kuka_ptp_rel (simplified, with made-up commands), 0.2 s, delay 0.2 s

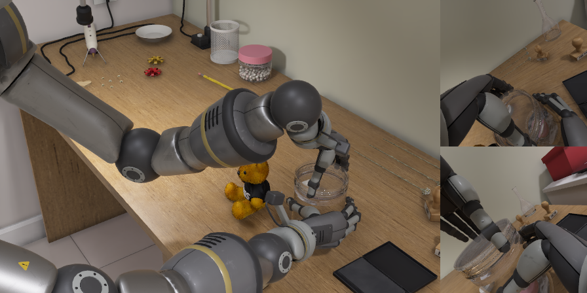R joints 89 -2 -88 49 -135 -7 -78, 757 244 74, -7 97 -22, 100 7 0, 81, tips 12 -20 98, 17 79 105, 3 80 105, -10 80 102, -23 81 89. L joints 72 8 -14 86 -19 -110 58, 758 247 122, 1 0 -100, -51 -86 0, 81, tips 12 12 102, 18 -89 104, 3 -89 105, -10 -90 102, -24 -87 86. Torso joints 145. Camera 710 -566 692, -14 83 -54, 99 16 -1

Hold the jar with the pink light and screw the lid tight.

R: PTP_REL {A1 0.02, A2 -0.06, A3 -0.05, A4 -0.07, A5 0.01, A6 -0.02, A7 0.03}
R: GRIP(65.4)
R: SET_thumb({thumb_x 1.9, thumb_y 28.8, thumb_z -2.0})
R: SET_index({index_x -0.5, index_y -16.4, index_z -1.8})
R: SET_middle({middle_x 0.0, middle_y -8.6, middle_z -0.9})
R: SET_ring({ring_x 0.0, ring_y -4.7, ring_z -0.1})
L: GRIP(68.9)
L: SET_thumb({thumb_x 1.8, thumb_y -36.9, thumb_z 3.5})
L: SET_index({index_x -0.1, index_y 18.2, index_z 3.8})
L: SET_middle({middle_x 0.0, middle_y -0.3, middle_z 0.8})
L: SET_ring({ring_x 0.0, ring_y -1.2, ring_z 0.4})
L: SET_little({little_x -1.0, little_y -3.1, little_z -1.3})
